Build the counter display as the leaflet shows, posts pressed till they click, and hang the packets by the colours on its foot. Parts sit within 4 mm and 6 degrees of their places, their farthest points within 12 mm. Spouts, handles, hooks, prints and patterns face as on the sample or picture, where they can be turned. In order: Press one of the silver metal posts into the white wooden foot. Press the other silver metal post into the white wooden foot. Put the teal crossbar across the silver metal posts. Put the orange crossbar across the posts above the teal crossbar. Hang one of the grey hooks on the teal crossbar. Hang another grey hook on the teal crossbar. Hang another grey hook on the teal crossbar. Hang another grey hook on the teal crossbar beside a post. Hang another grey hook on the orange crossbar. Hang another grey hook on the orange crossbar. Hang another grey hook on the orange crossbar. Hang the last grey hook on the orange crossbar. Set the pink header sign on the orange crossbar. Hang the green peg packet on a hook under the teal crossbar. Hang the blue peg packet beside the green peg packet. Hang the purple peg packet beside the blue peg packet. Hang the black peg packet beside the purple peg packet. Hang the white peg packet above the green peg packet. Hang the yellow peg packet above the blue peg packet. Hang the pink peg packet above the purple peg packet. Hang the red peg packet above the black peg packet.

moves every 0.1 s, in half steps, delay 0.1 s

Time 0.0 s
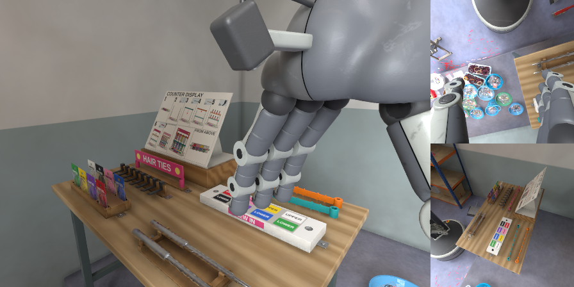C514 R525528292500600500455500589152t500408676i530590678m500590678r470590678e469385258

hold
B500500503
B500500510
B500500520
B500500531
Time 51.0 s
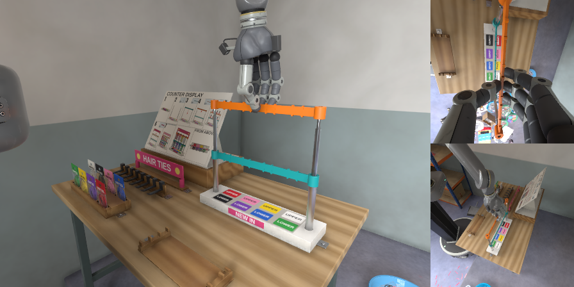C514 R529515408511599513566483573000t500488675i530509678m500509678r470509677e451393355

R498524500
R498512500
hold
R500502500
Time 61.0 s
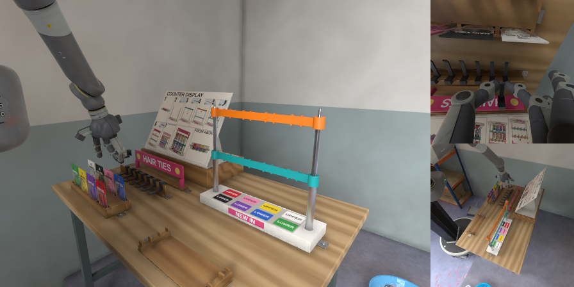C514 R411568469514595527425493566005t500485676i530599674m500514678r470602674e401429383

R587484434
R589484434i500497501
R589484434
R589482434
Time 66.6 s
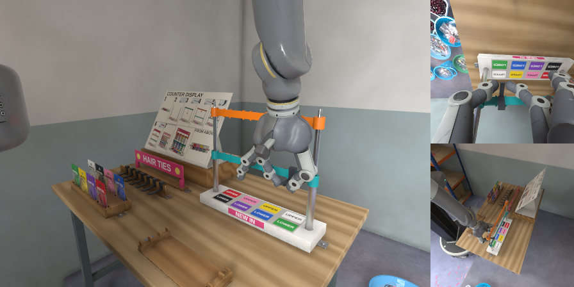C514 R540554381514595528425492565014t500480676i530607670m500518678r470612667e499406318

R493468495i500514490r500509492
R468462494i500512491r500509492
R440468495i500509493r500505496
R415482502
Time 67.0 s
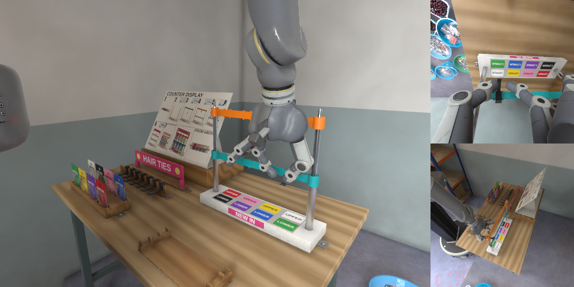C514 R534547380514595528425492565015t500480676i530623658m500518678r470618663e492399316

R400498512r500505496
R402506530r500505496
R412508548
R418510556
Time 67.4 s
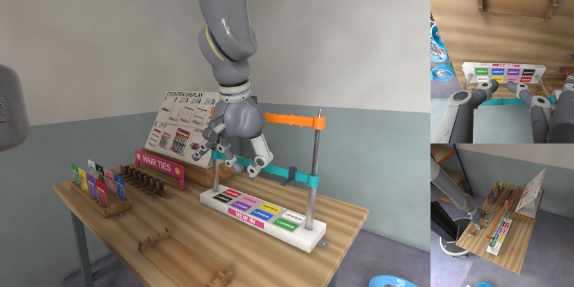C514 R513548386514595528425492565015t500480676i530625657m500518678r470623659e480393330

R420512561r500502498
R420510563
R420510565498500500500r500503497
R418512564
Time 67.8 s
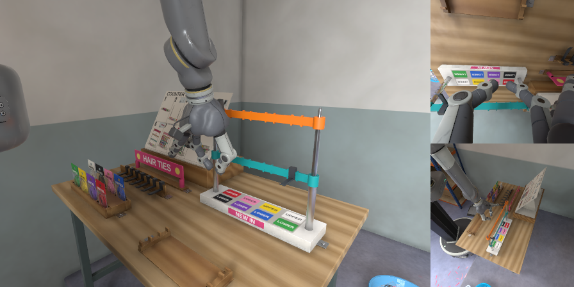C514 R495550400514595528425492565015t500480676i530625657m500518678r470622659e466393347

R415512566
R415512568
R415510570
R413512568
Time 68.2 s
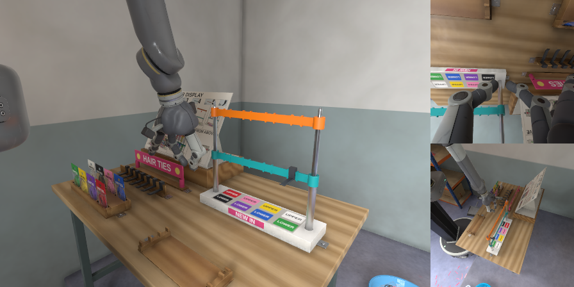C514 R476553415514595527425493565015t500480676i530625657m500518678r470622659e449396360

R413512568
R415510568
R415510568
R415512568500500500500
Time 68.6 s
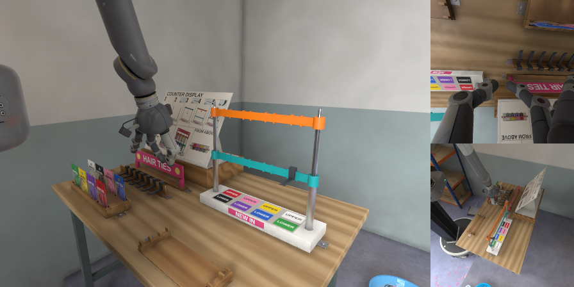C514 R457556430514595527425493566015t500480676i530625657m500518678r470622659e432401369

R415512568
R413512568
R415512568
R415510568500500500500
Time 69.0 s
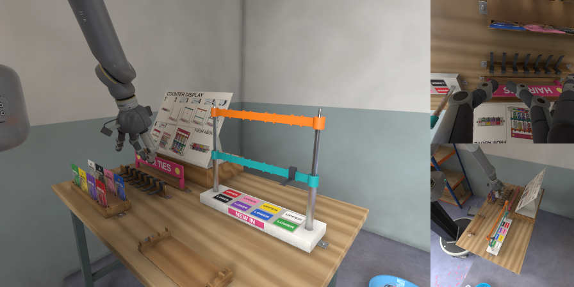C514 R438558445514595526425493566015t500480676i530625657m500518678r470622659e417409375

R415510568
R415512568
R415512566
R415512566
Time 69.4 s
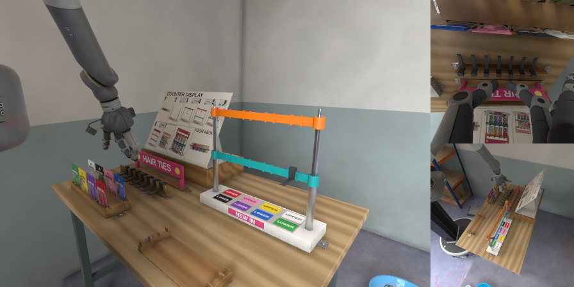C514 R420561460514596526425494566015t500480676i530625657m500518678r470622659e405419379

R415514566
R426528559
R444548546
R466562528
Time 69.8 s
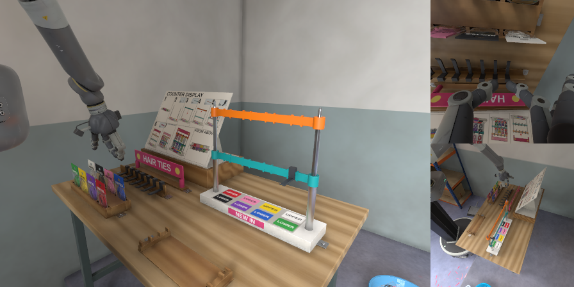C514 R403568472515596525425494566015t500480676i530625657m500518678r470622659e397433384

R488564513
R500558502
R502550498
R502542498500500500500
